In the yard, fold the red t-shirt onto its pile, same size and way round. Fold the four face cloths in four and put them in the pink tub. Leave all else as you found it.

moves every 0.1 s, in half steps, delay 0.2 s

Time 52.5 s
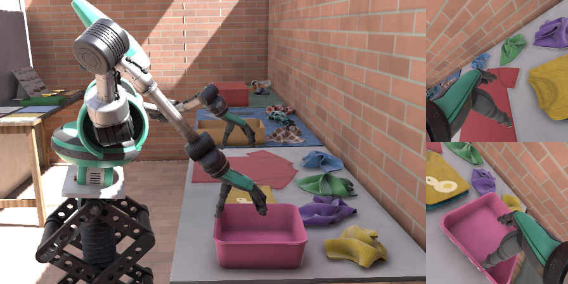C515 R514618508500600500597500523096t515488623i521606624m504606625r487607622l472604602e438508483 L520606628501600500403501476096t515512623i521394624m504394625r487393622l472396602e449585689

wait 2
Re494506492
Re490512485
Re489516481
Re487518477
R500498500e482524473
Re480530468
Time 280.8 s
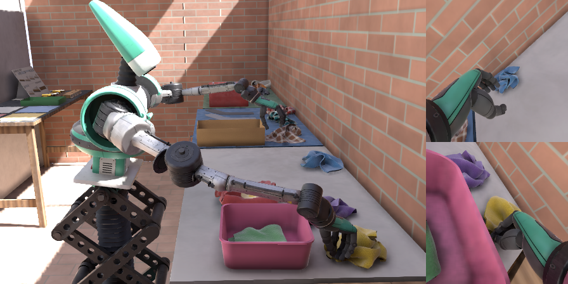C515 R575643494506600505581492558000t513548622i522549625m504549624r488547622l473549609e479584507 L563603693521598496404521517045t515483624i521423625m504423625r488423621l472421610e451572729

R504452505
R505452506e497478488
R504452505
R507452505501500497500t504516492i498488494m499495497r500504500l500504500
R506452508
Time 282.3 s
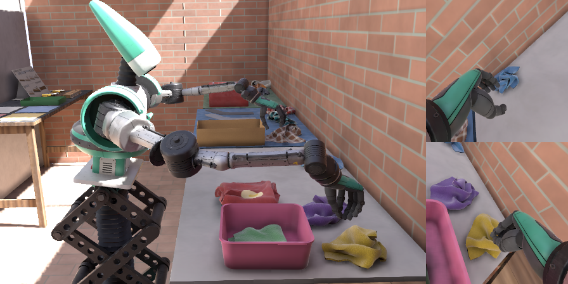C515 R579617498509599507581489558000t513544622i523551626m503551626r488551622l473553609e477576503 L563603693521598496404521517045t515483624i521423625m504423625r488423621l472421610e451572729

R490516494502500499500
R485526492503502496500
R482532491
R481538489501502497500
R484540490m500499500
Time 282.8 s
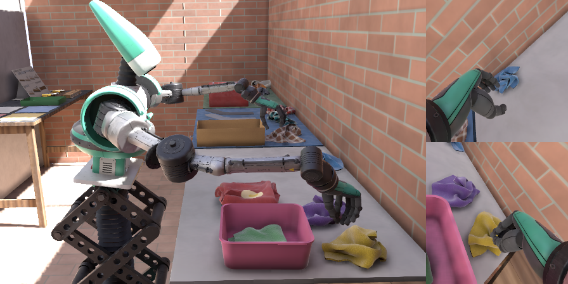C515 R577621497510599507581487557000t513544622i523551626m503551626r488551622l473553609e475578501 L563603693521598496404521517045t515483624i521423625m504423625r488423621l472421610e451572729

R487542491502502499500i499499500
R490544494
R493544495t501501500
R494544496t501501500m501500499
R497542499
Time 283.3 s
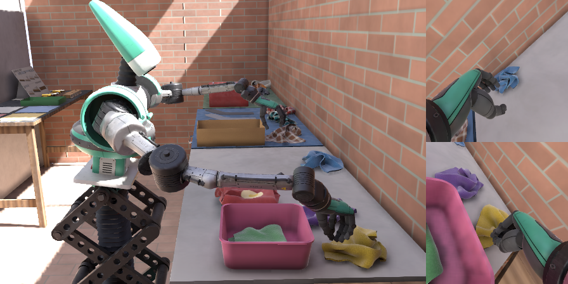C515 R573632494511599508581486556000t513544622i522550626m503550626r488551622l473553609e470584498 L563603693521598496404521517045t515483624i521423625m504423625r488423621l472421610e451572729

R501536502
R502528504m500499500
R504522505
R504512503
Rt502511496i499493497m500496498r500496500l500496500
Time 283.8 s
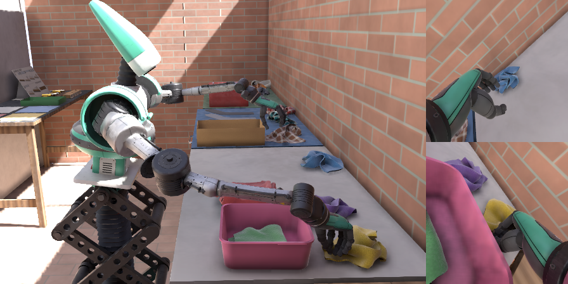C515 R573641494511599508581486556000t513544622i522550626m503551626r488551622l473553609e471587500 L563603693521598496404521517045t515483624i521423625m504423625r488423621l472421610e451572729

Rt504524489i498485494m501492496
Rt506533482i498481490m501490494
Ri496484491m502490494
R500502500t505525485i496488493
R500506500i498485493m503491495
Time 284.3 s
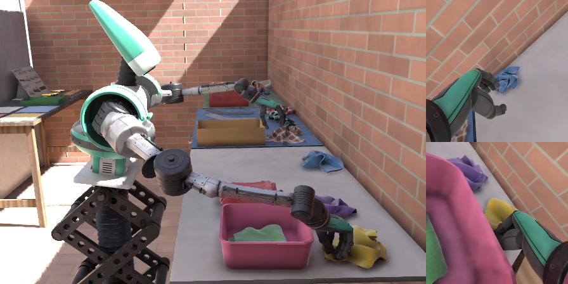C515 R573642495511599508581486556000t513554619i522544623m502549625r488547622l473549609e472588501 L563602693521598496404521517045t515483624i521423625m504423625r488423621l472421610e451572729

R500506500t506521487
R500506500i498484491
R500504500i497483491
hold
hold
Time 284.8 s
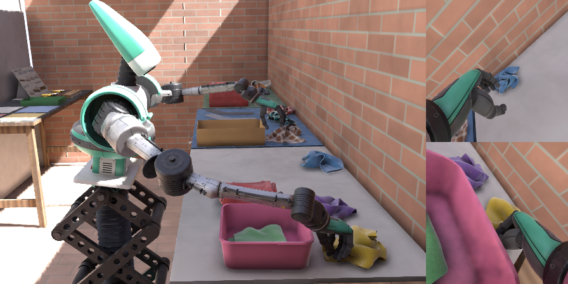C515 R574644495511599508581486556000t513555619i521545624m503550625r488547622l473549609e473588502 L563603693521598496404521517045t515483624i521423625m504423625r488423621l472421610e451572729

hold
hold
R500502500
hold
hold
R498504501
R498506501
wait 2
R503504501t505519489i497486493m501492495r500501500l499501501
R504504503499500503500t503503498i499497498m501501499r499509501l498507501
R504504505t502480504i500516502m500514501r500515501l499518501
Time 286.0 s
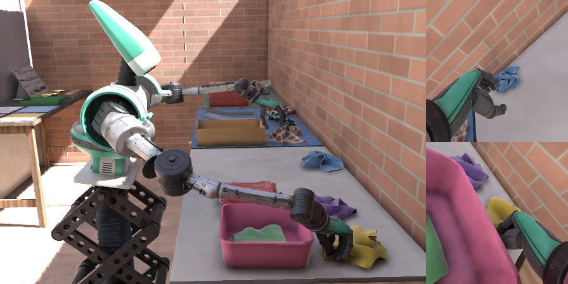C515 R573644495512599508581486556000t514555619i522545624m503550625r488547622l473549609e473588502 L563602693521598496404521517045t515483624i521423625m504423625r488423621l472421610e451572729

R507504505499498503500t502471506i500523502m501520502r500518500l500521500
R507502505499498503500t501468507i500522502m500515501r501511499l501514500
R507500505497500504500i500523503m500514501r500509499l501507499
R504502505t502482503i498521500m502513500r500506500l501503499
R504506503t501486501i499508500m501507500
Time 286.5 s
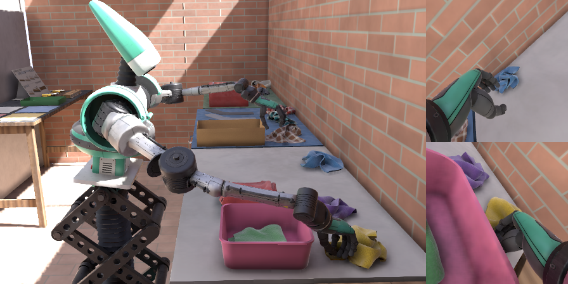C515 R575644496510599508581487557006t513540622i522559624m503563625r488565622l472570610e476587505 L563602693521598496404521517045t515483624i521423625m504423625r488423621l472421610e451572729

R504506503499500503500t502487501i500500501m501501500
R504506503t502488502i501495501m500497501
R504506503497500504500t501501501i500501500m500501500
R503506501t501512499i500499499m499500500
Rt501516497i500497499m500499499l500499500
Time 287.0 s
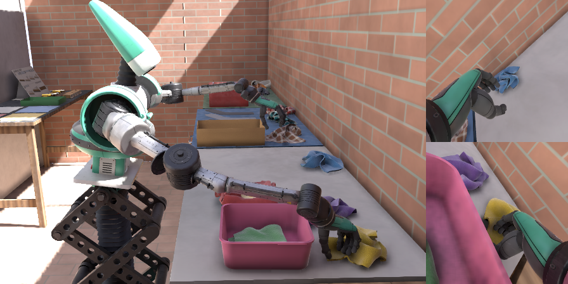C515 R576643497508599506582490557032t515525623i521572626m504572625r488570622l472573609e478586507 L563603693521598496404521517045t515483624i521423625m504423625r488423621l472421610e451572729

Rt501512497i500497499
Rt500504499i500498500m500498500r500498500l500498500
Rt500498501i500501500
Rt500494502i500502501m500500501
R500502500499500503500r500499500l500499500
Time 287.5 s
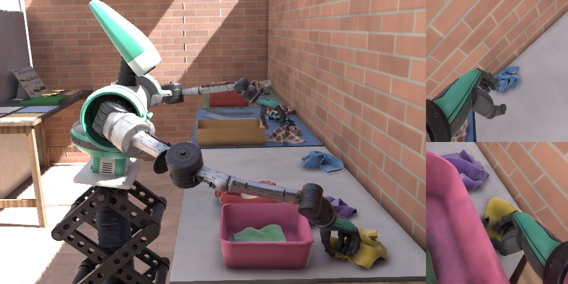C515 R577644497507600505582491557017t516538621i521570625m504570625r488569622l472571609e479585508 L563603693521598496404521517045t515483624i521423625m504423625r488423621l472421610e451572729

R501504502495500504500r500499500l500498500
R501506502496500506500t499495502i500501500
R500508500496500506500
R500508500
Rr500499500
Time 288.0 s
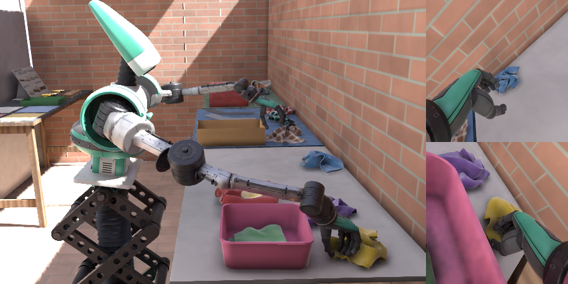C515 R577644497504600504582494557020t516535623i521572625m504570625r488568622l472569609e481584510 L562602693521598496404521517045t515483624i521423625m504423625r488423621l472421610e451572729

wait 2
Rt500503500i500497500m500499500
R500508500t501515495i500491498m500495499
Rt503527488i499484496m500491497l500499500
Rt504528485i499483495m500490497r500498500l500498500
Rt503518490i500487496m500493498r500497500l500497500
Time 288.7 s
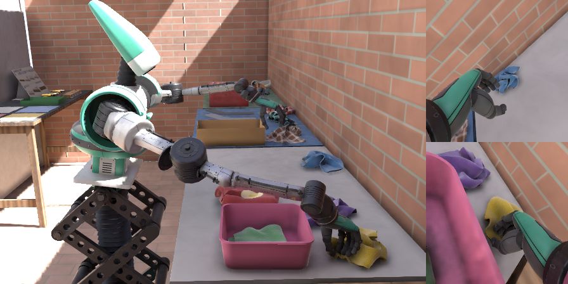C515 R577644497503600503582496557008t516544621i521566624m504567624r488567622l472569609e482583511 L562602693521598496404521517045t515483624i521423625m504423625r488423621l472421610e451572729

Rt502511494m500495499r500497500l500497500
R500504500t502511494i500488496
R501504502t498482509i500502502m500502503r500497500l500496500
Rt498484508m500501503r500496500l500495500
Rt499487507i500501502m500500503r500496500l500495500
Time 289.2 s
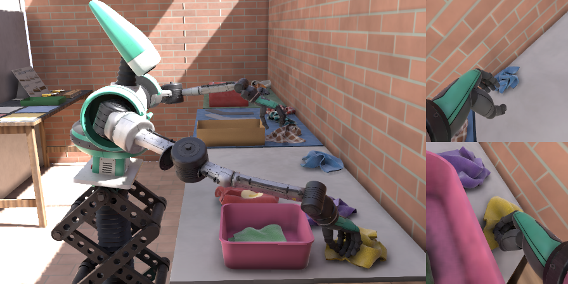C515 R577644497503600503582496557000t517556616i521561623m504558622r488563621l472565609e483583512 L563602693521598496404521517045t515483624i521423625m504423625r488423621l472421610e451572729

Rt499496503i500500502m500498502r500495500l500495500
Ri500499501m500497501r500495500l500495500
R500502500500500500500t500500502i500497501m500496501r500495500l501495500
Rt500501501i500496500m500496500r500495500l501495500
Ri500496500m500495500r500495500l500495500
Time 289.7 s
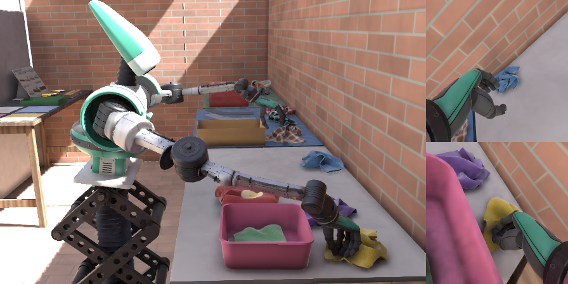C515 R578644497504600503582495557000t515545624i521559625m504556625r488556622l472557609e483583512 L562602693521598496404521517045t515483624i521423625m504423625r488423621l472421610e451572729

R499504498t500502500i500494500m500495500r500495500l500495500
Rm500495500r500495500l500496500
Ri500493499m500494499
R499500498i500492498m500495499
R499490498t501513496i499491497m500497498
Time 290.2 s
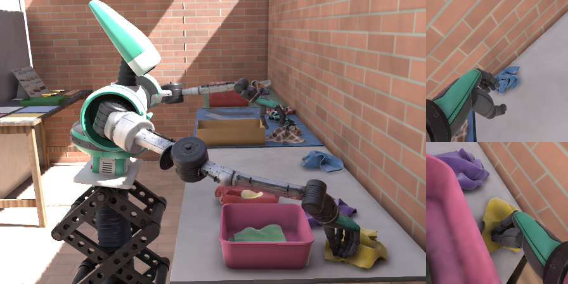C515 R578643498504600503582495557000t515545625i521555627m504550626r488548622l472550609e483583512 L563602693521598496404521517045t515483624i521423625m504423625r488423621l472421610e451572729

R499476498t503528488i498484493m501494496
R501462502t505540478i497478489m501491494
R502454504t505539478i498477489m501490494
R504452505
R504452503502500499500
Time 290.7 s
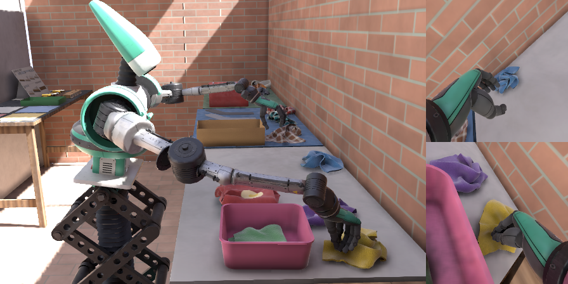C515 R578638497504600503582496557000t515550624i522554627m504548625r488547622l472549609e481582509 L563602693521598496404521518045t515483624i521423625m504423625r488423621l472421610e451572729

R504452505503500496500t501493501i500496499m500503501r500504500l500504500
R505460506503500496500i500496499
R503472505503500496500
R502482504t500504497i499492497m500501500
Rt501509496i499491497m500499499
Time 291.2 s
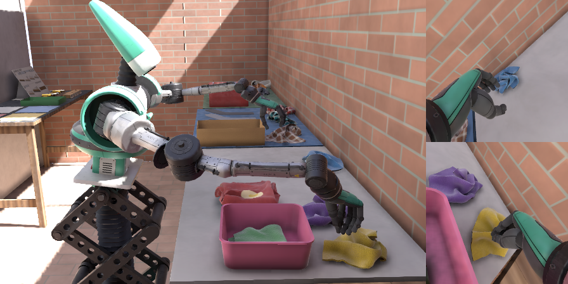C515 R579627499506600504582493557000t515546624i522554627m504548625r488551622l472552609e479579506 L563602693521598496404521517045t515483624i521423625m504423625r488423621l472421610e451572729

Rt501508497i499493498
Rt500502499i499496499m500501500
Rt500500499i499497499
Rm500501501
Ri500498499
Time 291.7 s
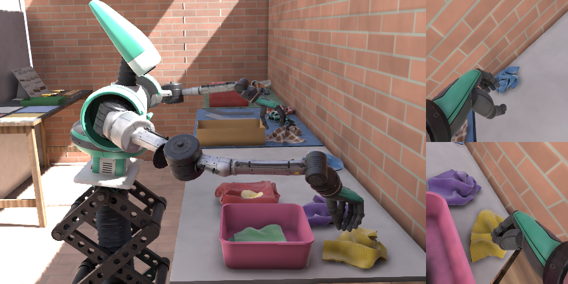C515 R579625499506600505582492557000t515544624i522553626m504549624r488551622l472553609e479579505 L563603693521598496404521517045t515483624i521423625m504423625r488423621l472421610e451572729

Rt500503499
R496504497500502500500t500499500i501504501m500504501r500504500l499504501
R491510495500506500500t500488501i501513502m500511501r500511500l499511501
R488518493498510501500t501481500i502520501m500515500r500514500l500516500
R487520491498512501500t501482500i500519501m500516500r500515500
R488524493498510501500i499514499m500511499l501508499
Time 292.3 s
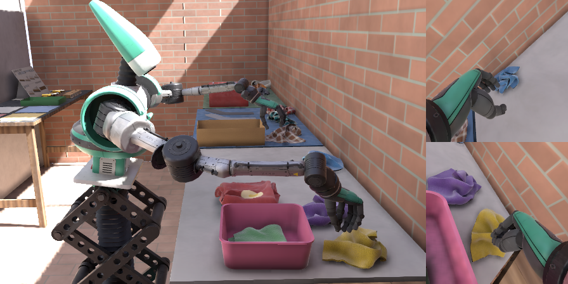C515 R579626499506600505583492555000t514539624i522552626m504554626r488555622l471557610e478580504 L563603693521598496404521517045t515483624i521423625m504423625r488423621l472421610e451572729

R488526495500508500500t500496500i499506498r500506500l501506500
R491526495501506502500
R494526496500504500500i500499499l500502500
R497528499t501501501
R500528500
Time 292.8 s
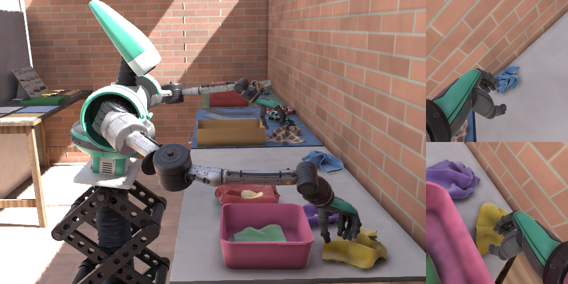C515 R576633497506600503587494548034t514522624i522572626m503570625r488571622l473573610e472584500 L563603693521598496404521517045t515483624i521423625m504423625r488423621l472421610e451572729

R500528500
R498524501
R500518500
R500514500
hold
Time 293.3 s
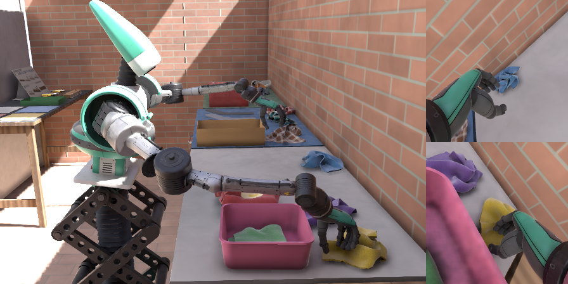C515 R575640497506600503588494548033t515523625i522571626m503571625r488571622l472573609e472587501 L563603693521598496404521517045t515483624i521423625m504423625r488423621l472421610e451572729

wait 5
R500498500
hold
hold
hold
R498504501
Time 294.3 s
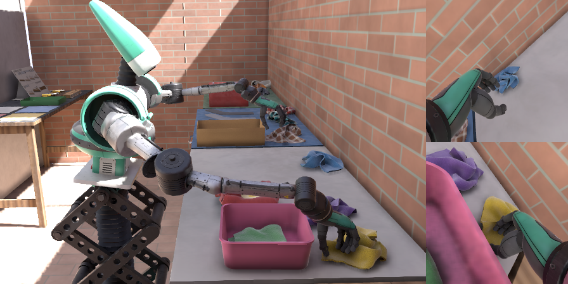C515 R576642497506600503588493548033t515523625i522571626m503571625r488571622l472573609e473587502 L563603693521598496404521517045t515483624i521423625m504423625r488423621l472421610e451572729

R498508501
R500510500
R500510500
hold
hold
Rt500500499
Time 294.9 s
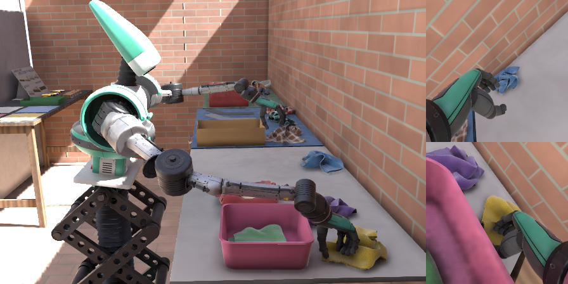C515 R576643497506600503588493548033t515523625i522571626m503571625r488571622l472573609e473588502 L563602693521598496404521517045t515483624i521423625m504423625r488423621l472421610e451572729

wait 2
R500504500499500503500
R500504500496500506500
hold
R500504500499500503500i499500500
Rt500500501
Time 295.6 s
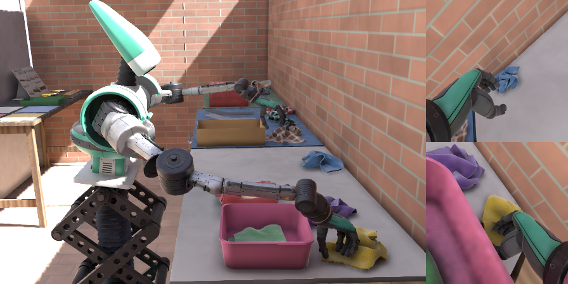C515 R575644497504600502588496548033t515523624i522571626m503571625r488571622l472573609e474587503 L563602693521598496404521517045t515483624i521423625m504423625r488423621l472421610e451572729

hold
Rt500501501i500496500m501498501r500497500l500497500
Rt500505500i500494500m501496500r500495500l500495500
Ri500494500m500495500r500495500l500495500
Rt500506500i500494500m500495500r500495500l500495500
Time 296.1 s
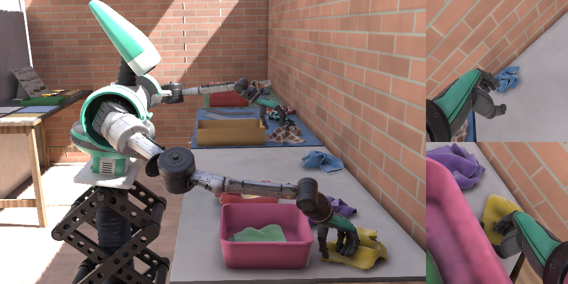C515 R575643497503600501588497548031t515523625i521569626m504570625r488570622l472572609e474587504 L563602693521598496404521517045t515483624i521423625m504423625r488423621l472421610e451572729

Rt500505500i500494500m500495500r500495500l500495500
Rt500505500i500494500m500495500r500495500l500495500
Rt500505500i500493500m500495500r500495500l500494500
Rt500506500i500493500m500495500r500495500l500494500
Rt500506500i500493499m500495500r500495500l500494500
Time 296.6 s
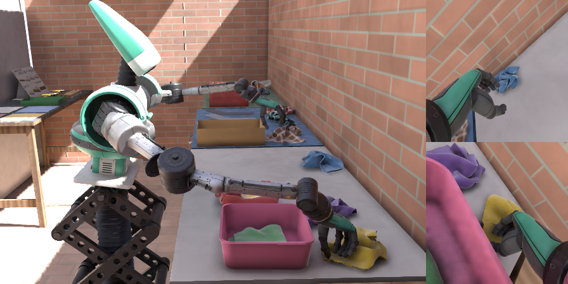C515 R575643497503600501588497548016t515530625i521561626m504562625r488562622l472563609e474587504 L563602693521598496404521517045t515483624i521423625m504423625r488423621l472421610e451572729

Rt500506500i500492499m500495500r500495500l501494500
Rt500506499i500493499m500495500r500495500l501494500
Rt501507499i500494499m500495500r500495500l500494500
Rt501507500i500495499m500495500r500494500l500494500
Rm500495500r500494500
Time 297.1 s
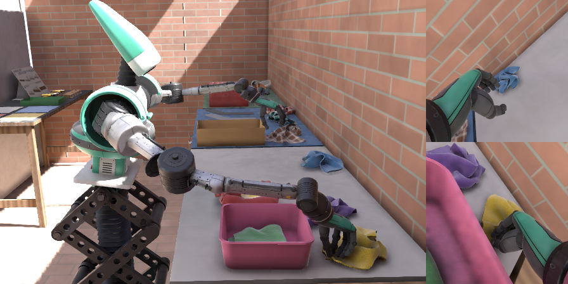C515 R575643497503600501588497548000t514537625i521551626m504554625r488554622l473554610e474587503 L563602693521598496404521517045t515483624i521423625m504423625r488423621l472421610e451572729

Rt500507500m500494500
Ri500499500m500499500
Rt502518493i499491496m500496497
Rt504534485i498482492m501491495
Rt506541478i497477488m501488494
